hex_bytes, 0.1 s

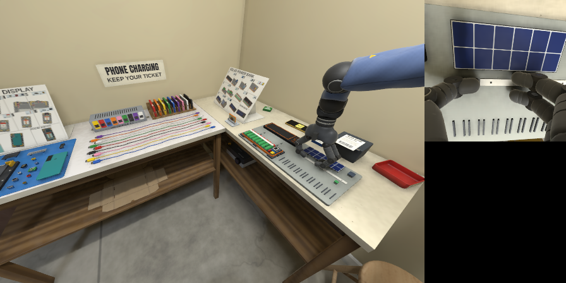R 443 459 469, 6 99 -9, 50 -11 -86, 46, tips 0 -35 159, 15 33 160, -15 34 160. Camera 475, 0 60 80, 100 0 0

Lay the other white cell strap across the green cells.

80183D808800800800B21800800800800800800800800800
